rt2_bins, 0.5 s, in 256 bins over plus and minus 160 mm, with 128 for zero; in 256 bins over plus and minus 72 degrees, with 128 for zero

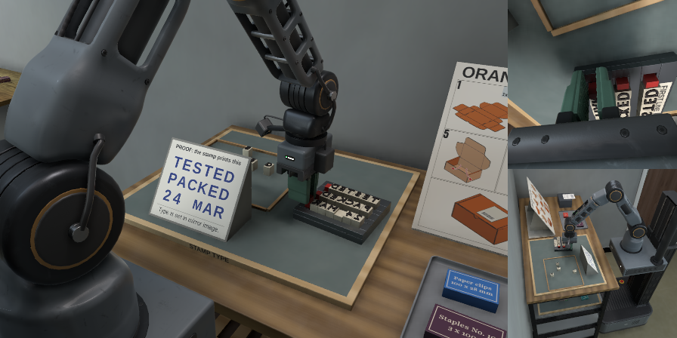R 486 -76 57, -1 0 -100, 100 -9 -1, 13. Base. Camera -141 -353 469, 75 45 -47, 52 -86 0

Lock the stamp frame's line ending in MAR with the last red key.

0 128 128 121 128 128 128 192 128 128 128
